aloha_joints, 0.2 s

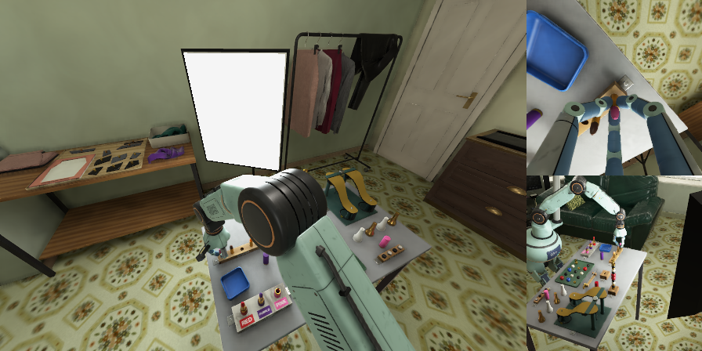R joints -30 38 86 -7 47 7, 468 279 52, 0 0 -100, 89 46 0, 8, tips 0 -11 146, 11 6 146, -11 6 146. Torso joints 194. Base. Camera 62 192 709, 79 -16 -59, -20 -98 0
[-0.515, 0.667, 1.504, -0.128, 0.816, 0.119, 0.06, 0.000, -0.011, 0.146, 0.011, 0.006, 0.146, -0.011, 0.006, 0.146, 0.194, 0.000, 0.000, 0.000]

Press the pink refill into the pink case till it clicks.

[-0.517, 0.653, 1.504, -0.127, 0.830, 0.118, 0.00, 0.000, -0.003, 0.142, 0.000, 0.000, 0.140, 0.000, 0.000, 0.140, 0.194, 0.000, 0.000, 0.000]
